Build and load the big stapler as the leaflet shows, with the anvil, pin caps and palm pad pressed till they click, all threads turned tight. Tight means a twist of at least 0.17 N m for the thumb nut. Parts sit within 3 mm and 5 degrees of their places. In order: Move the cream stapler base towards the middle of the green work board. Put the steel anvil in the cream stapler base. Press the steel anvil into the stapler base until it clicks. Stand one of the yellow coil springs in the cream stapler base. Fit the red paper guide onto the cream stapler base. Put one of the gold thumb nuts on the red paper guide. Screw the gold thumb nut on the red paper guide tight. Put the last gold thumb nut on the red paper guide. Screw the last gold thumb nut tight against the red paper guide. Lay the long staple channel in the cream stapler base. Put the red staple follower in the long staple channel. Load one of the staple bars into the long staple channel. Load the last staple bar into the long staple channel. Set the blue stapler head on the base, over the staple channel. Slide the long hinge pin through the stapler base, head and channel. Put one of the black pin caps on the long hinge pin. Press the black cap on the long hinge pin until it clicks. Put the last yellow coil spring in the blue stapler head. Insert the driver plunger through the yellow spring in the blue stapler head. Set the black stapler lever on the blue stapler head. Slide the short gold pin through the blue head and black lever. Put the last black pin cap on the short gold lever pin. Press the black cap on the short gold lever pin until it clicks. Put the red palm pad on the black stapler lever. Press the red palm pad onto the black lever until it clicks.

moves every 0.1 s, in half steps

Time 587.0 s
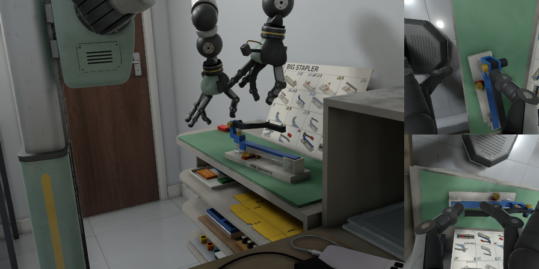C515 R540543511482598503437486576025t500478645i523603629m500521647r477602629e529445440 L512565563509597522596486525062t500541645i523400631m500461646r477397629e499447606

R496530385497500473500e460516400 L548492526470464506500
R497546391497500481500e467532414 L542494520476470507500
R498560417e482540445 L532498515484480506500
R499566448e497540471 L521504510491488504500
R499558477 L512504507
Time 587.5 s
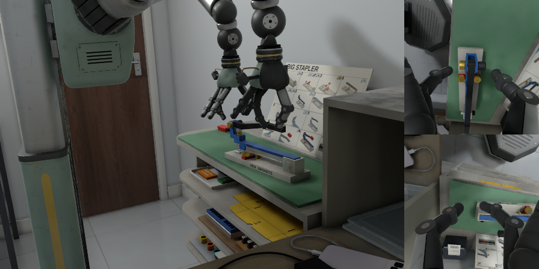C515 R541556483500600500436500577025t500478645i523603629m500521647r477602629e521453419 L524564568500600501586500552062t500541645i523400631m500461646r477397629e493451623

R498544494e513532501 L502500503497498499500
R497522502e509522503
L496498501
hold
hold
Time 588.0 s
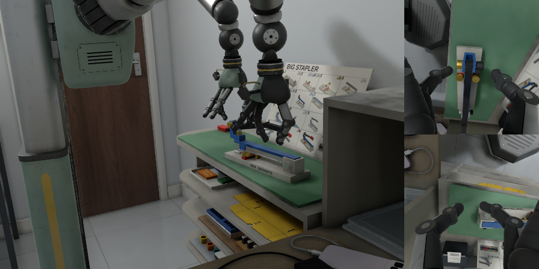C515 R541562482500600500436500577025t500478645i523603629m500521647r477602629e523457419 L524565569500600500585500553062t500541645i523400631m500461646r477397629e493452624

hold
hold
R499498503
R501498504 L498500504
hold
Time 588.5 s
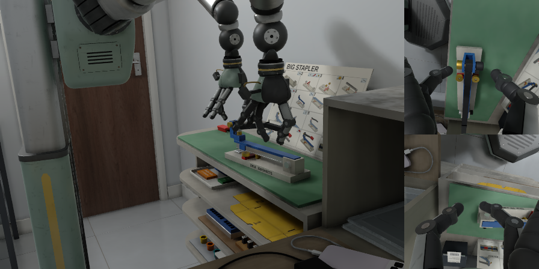C515 R541562483500600500436500577025t500478645i523603629m500521647r477602629e523457419 L524565569500600500585500552062t500541645i523400631m500461646r477397629e493452624

hold
hold
L496506498
L495512496
L494520499
L496524501
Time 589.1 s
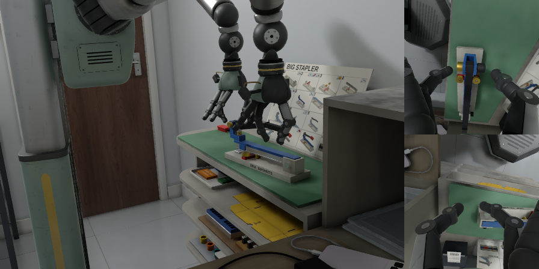C515 R541562483500600500436500577025t500478645i523603629m500521647r477602629e523457419 L524567569500600500585500552062t500541645i523400631m500461646r477397629e494454623

L497522499
L497514499
hold
hold
hold
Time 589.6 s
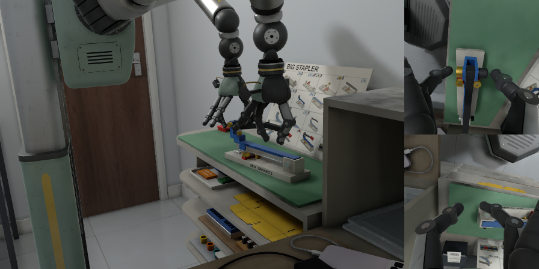C515 R541562483500600500436500577025t500478645i523603629m500521647r477602629e523457419 L524571568500600500585500552062t500541645i523400631m500461646r477397629e495456623

L498500501
Lt500498500i500497498m500502500
Lt500495500m500505500
Lt500491500m500509500
Lt500489500m500511500
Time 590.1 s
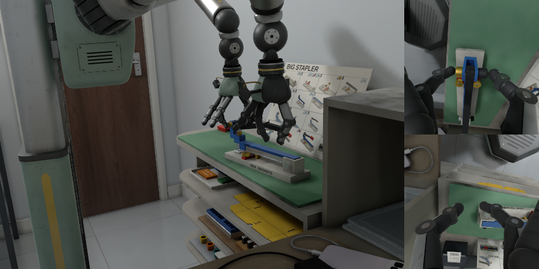C515 R541562483500600500436500577025t500478645i523603629m500521647r477602629e523457419 L524571568500600500585500552054t500538645i523398630m500466647r477397629e495456623

Lm500506500
Lt500491499i500502502m500513497r500502501
Lt500480494i500506505m500533488r500504503
Lt500468487m500549474r500506505
Lt500464485i500506505m500551471r500506505
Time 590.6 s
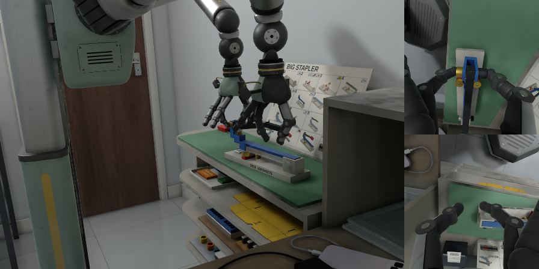C515 R541562483500600500436500577025t500478645i523603629m500521647r477602629e523457419 L524571568500600500585500552043t500532645i523402633m500471646r477401632e495456623

Lt500463484i500506505m500552470r500506505
Li500507505m500552470r500507505
Li500507505r500507504
L496498501r500507504
Li500505503r500507504
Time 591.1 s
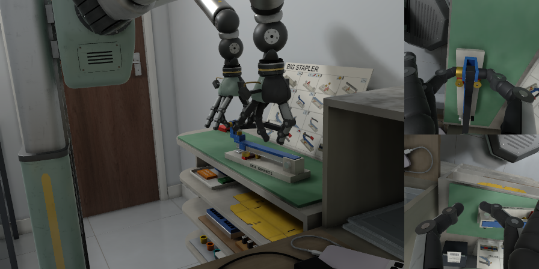C515 R541562483500600500436500577025t500478645i523603629m500521647r477602629e523457419 L524571568500600500585500552042t500531644i523411640m500471646r477412640e495456623

Lr500507504
Lr500507504
Li500503502r500507503
Li500503502r500505502
hold
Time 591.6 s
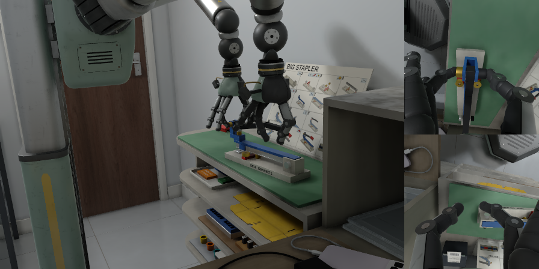C515 R541562483500600500436500577025t500478645i523603629m500521647r477602629e523457419 L524571568500600500585500552042t500531644i523416643m500471646r477422645e495456623

Li500501500
Li500499499
Li500500499
Lt500472490i500501500m500542480
Lt500490498i500501501m500516496
Lt500501500m500500501
hold
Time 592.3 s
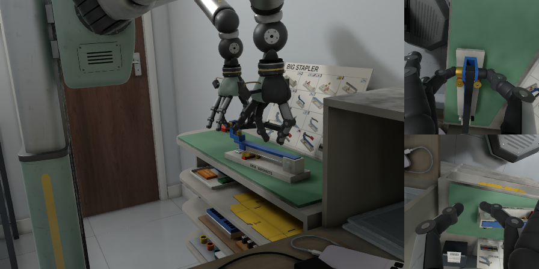C515 R541562483500600500436500577025t500478645i523603629m500521647r477602629e523457419 L523571568500600500585500552044t500532644i523417643m500470647r477422645e495456623

Lt500501500m500500499
Lm500500499
Lt500502500i500499499m500498499r500498499
Lt500506500i500492495m500495500r500491496
Lt500507500i500489493m500494500r500487493
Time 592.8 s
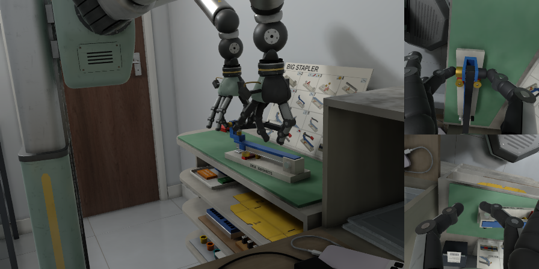C515 R541562483500600500436500577025t500478645i523603629m500521647r477602629e523457419 L524571568500600500585500552049t500534644i523417643m500467646r477421644e495456623

Lt500504500i500488492m500496500r500486492
Li500489492m500499500r500487491
Li500491492r500489492
Li500493494r500491493
L497494502
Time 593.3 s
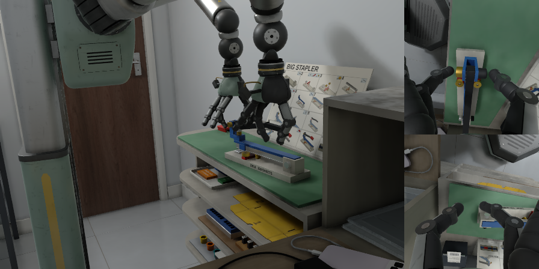C515 R541562483500600500436500577025t500478645i523603629m500521647r477602629e523457419 L523571568500600500585500552057t500538644i523400631m500463646r477400632e495456623

L495476503
L488462508e486470507
L460476527
L431498548
L423510580499500503500
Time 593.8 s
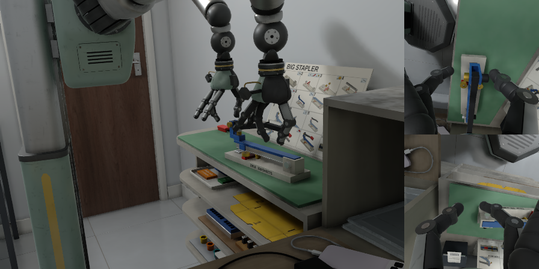C515 R541562482500600500436500577025t500478645i523603629m500521647r477602629e523457419 L516566574500600500585500552057t500538644i523398629m500463646r477398630e489452630

L434510604499502503500e426526598
L458508617e409550609
L477506624499502503500e403548596
L489504628e400542581
L493504630e405536563
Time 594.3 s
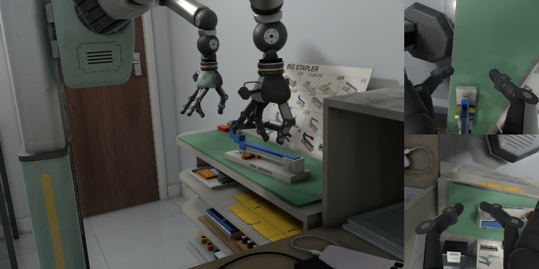C515 R541562483500600500436500577025t500478645i523603629m500521647r477602629e523457419 L506569605498600499586502551057t500538644i523398629m500463646r477398630e464462655

L495504630499502503500e416526546
L503504628e435512529
L519508622
L535512618501502502500
L552518614e521518496
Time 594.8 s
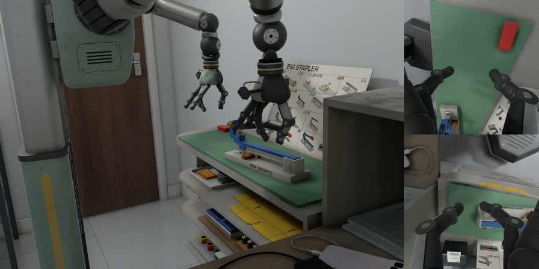C515 R541562483500600500436500577025t500478645i523603629m500521647r477602629e523457419 L509571639496600497587504550057t500538644i523398629m500463646r477398630e449467663

L557528604e537524490
L546542577500500500500
L529552548
L514550522e528540491
L502540503502502499500
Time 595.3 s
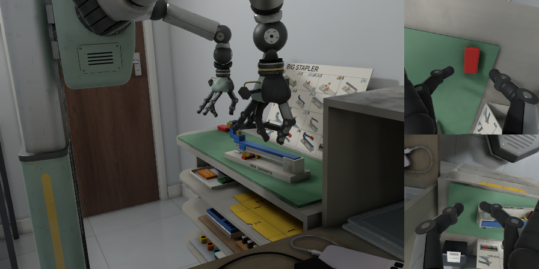C515 R541562483500600500436500577025t500478645i523603629m500521647r477602629e523457419 L520583657495600497587506549057t500538644i523398629m500463646r477398630e457475660

L498522497
L498506497502500499500
L499498498
hold
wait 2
L498498497
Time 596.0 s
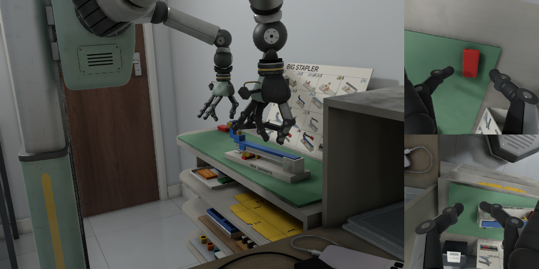C515 R541562483500600500436500577025t500478645i523603629m500521647r477602629e523458419 L520586657496600497587505549057t500538644i523398629m500463646r477398630e458477660

L499496496
hold
hold
hold
L496508498t500497500m500503500
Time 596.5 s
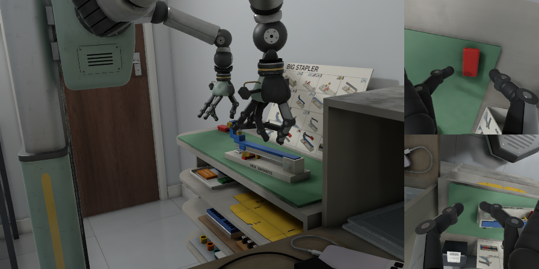C515 R541562483500600500436500577025t500478645i523603629m500521647r477602629e523458419 L520586657496600497587505549057t500538644i523398629m500463646r477398630e458477660

L495516496t500495500m500505500
L497522495
L497526495t500496500m500505500
L498528497t500496500m500504500
L496526498t500492499i500502502m500513497r500502501
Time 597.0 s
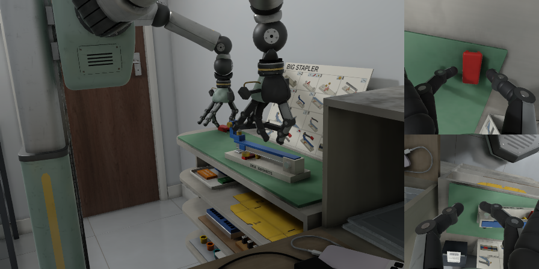C515 R541562483500600500436500577025t500478645i523603629m500521647r477602629e523458419 L519593656495600497587505549045t500533644i523398629m500470646r477398630e459480660

L497520499t500500501i500499500m500501500r500499500
L499516498t500499500m500502500
L499508498t500501501m500496502
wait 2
Lm500499500
hold
L499500498
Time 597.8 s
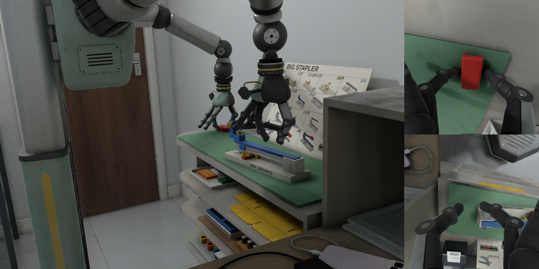C515 R541562483500600500436500577025t500478645i523603629m500521647r477602629e523458419 L519596656496600497587505549042t500531645i523398630m500471647r477398629e460482659

L499502498
hold
L497502499
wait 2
L496496498t500497500m500504500
L496492498t500493500m500507500
L498492497t500490500m500510500
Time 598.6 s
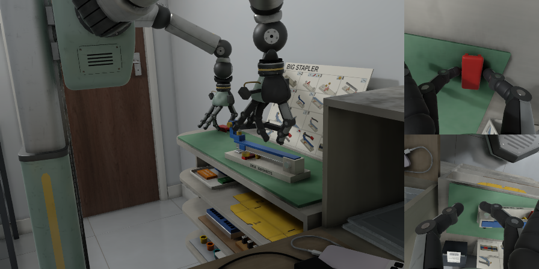C515 R541562483500600500436500577025t500478645i523603629m500521647r477602629e523458419 L519595656496600497587505549034t500527645i523398630m500476647r477398629e460482659

Lt500498499m500503499
L499496498t500493498i500501501m500510497r500503502
Lt500489496i500504503m500518493r500505504
Lt500485495i500507506m500522491r500506505
Li500507505m500521492r500506505
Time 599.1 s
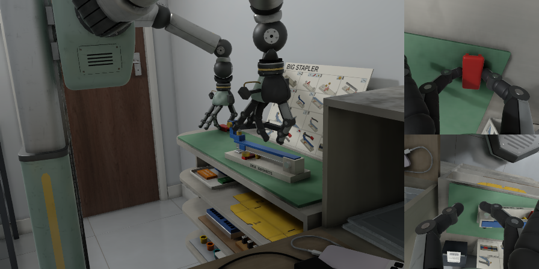C515 R541562483500600500436500577025t500478645i523603629m500521647r477602629e523458419 L519595656496600497587505549027t500524644i523402633m500480646r477402633e460481659

Lt500485495i500506505r500506505
Li500507505r500507505
Li500507504r500507504
Li500505503r500507504
L499494498i500505503r500507504
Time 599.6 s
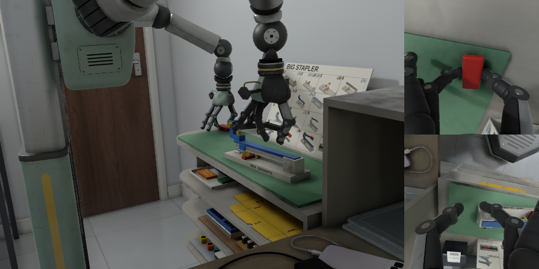C515 R541562483500600500436500577025t500478645i523603629m500521647r477602629e523458419 L519595656496600497587505549026t500523644i523412640m500480646r477413640e460481659

L499476498i500507504r500507504
L498452497
L498426497i500504502r500506503
L494406494
L483396475i500502501e477456506
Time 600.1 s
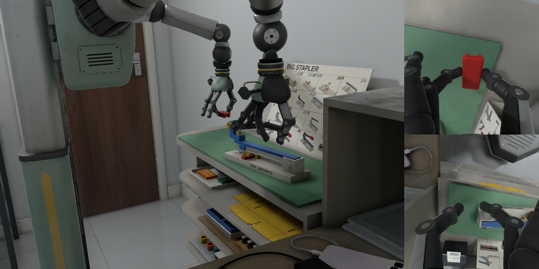C515 R541562483500600500436500577025t500478645i523603629m500521647r477602629e523458419 L518578655496600498587505549026t500523644i523419644m500480646r477421644e455475661

L471398449498498501500e468452507
L458418422e470468506
L444444405498500504500
L440456396e486478500
L441462390498500504500e500466493
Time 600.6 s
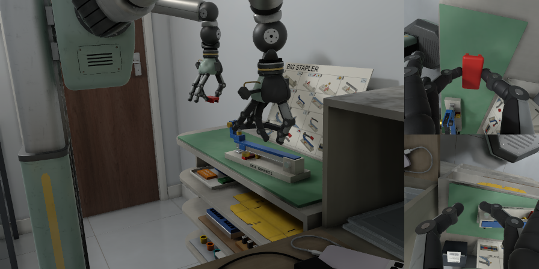C515 R541562483500600500436500577025t500478645i523603629m500521647r477602629e523458419 L507561635495600497587506550026t500523644i523420645m500480646r477421645e446466663

L451466383496500505500
L466472381497500507500
L489484375497498507500
R499500498 L509492369496498505500e597476450
L522496367496500505500e606478439
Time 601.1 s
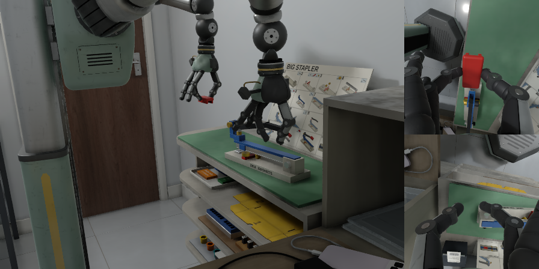C515 R541562483500600500436500577025t500478645i523603629m500521647r477602629e523458419 L502555599491599495586510550026t500523644i523420645m500480646r477421645e460459656

L526498370496500505500e607486429
L526500372495500503500e597494426
L526500372495500503500e593498419
L526498372495500503500e587502411
L527498374495498503500e579506406
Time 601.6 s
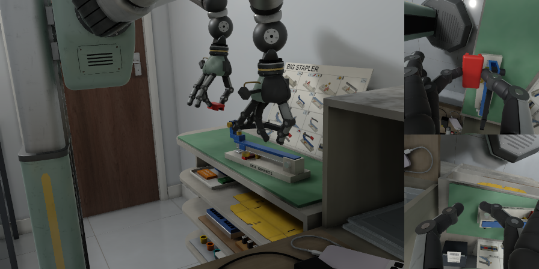C515 R541562483500600500436500577025t500478645i523603629m500521647r477602629e523458419 L509555568487599493585515550026t500523644i523420645m500480646r477421645e486457635

L529498377497498502500e570508403
L537498382497500502500e562508399
L556496393497500502500
L579494409497500502500
L596494431497500502500
